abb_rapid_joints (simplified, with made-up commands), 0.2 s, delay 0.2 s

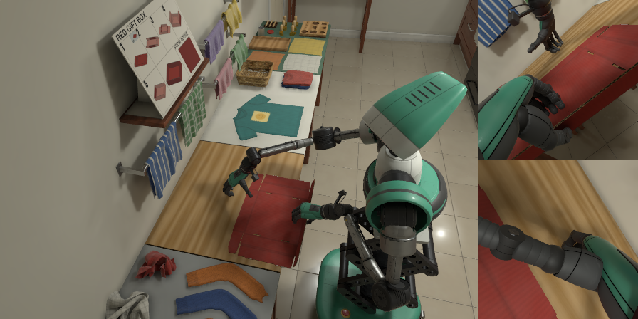R joints 68 12 -60 55 49 -63 10, 651 -49 28, -13 -7 -99, 89 42 -15, 66, tips 122 1 31, 23 80 105, 4 84 111, -13 78 106, -30 83 109. L joints -5 31 -47 140 -28 -70 48, 350 46 41, 32 -5 -95, -93 16 -33, 31, tips 15 -20 125, 21 -66 125, 4 -66 125, -13 -67 122, -27 -68 109. Torso joints 254. Base. Camera 289 1028 1303, 23 -70 -68, -96 -26 -6
T_ROB_R: MoveAbsJ [68.0,12.4,-59.8,54.9,48.6,-63.2,10.4], v10, fine, tool0;
T_ROB_R: g_MoveTo 66.1;
T_ROB_R: Set_thumb [121.9,1.0,31.4];
T_ROB_R: Set_index [23.1,80.2,104.9];
T_ROB_R: Set_middle [4.4,84.1,111.4];
T_ROB_R: Set_ring [-13.5,78.1,105.6];
T_ROB_R: Set_little [-30.4,83.3,108.7];
T_ROB_L: MoveAbsJ [-4.5,30.5,-46.6,139.7,-28.4,-69.8,47.8], v10, fine, tool0;
T_ROB_L: g_MoveTo 31.4;
T_ROB_L: Set_thumb [14.8,-19.6,124.7];
T_ROB_L: Set_index [20.7,-66.5,125.3];
T_ROB_L: Set_middle [4.5,-65.6,125.4];
T_ROB_L: Set_ring [-12.7,-66.8,121.8];
T_ROB_L: Set_little [-27.2,-67.7,109.2];
Set_torso [254.3];
Set_base [0.0,0.0,0.0];

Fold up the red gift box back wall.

T_ROB_R: g_MoveTo 65.6;
T_ROB_R: Set_thumb [122.4,1.0,31.3];
T_ROB_R: Set_index [23.2,80.6,104.9];
T_ROB_R: Set_middle [4.4,83.9,111.4];
T_ROB_R: Set_ring [-13.5,77.9,105.5];
T_ROB_R: Set_little [-31.8,93.4,107.2];
T_ROB_L: MoveAbsJ [-3.5,29.5,-46.3,137.8,-27.7,-69.8,47.6], v40, fine, tool0;
T_ROB_L: g_MoveTo 24.7;
T_ROB_L: Set_thumb [14.9,-19.5,124.6];
T_ROB_L: Set_index [20.7,-58.9,125.3];
T_ROB_L: Set_middle [4.5,-57.5,125.5];
T_ROB_L: Set_ring [-12.7,-58.2,121.8];
T_ROB_L: Set_little [-27.2,-59.5,109.2];
